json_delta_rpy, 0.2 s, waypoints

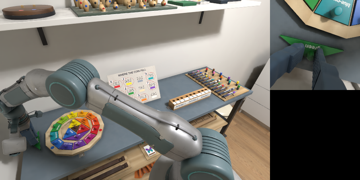R 679 291 841, -4 1 -100, -94 34 4, 22. Base. Camera 33 294 1467, 53 -60 -59, -75 -66 1

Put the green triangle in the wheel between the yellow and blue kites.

{"arm": {"position": {"x": -0.2, "y": -0.5, "z": -0.7}, "grip": 0.10}, "base": {"forward": 0.0, "left": 0.1, "turn_left": 0.0}}
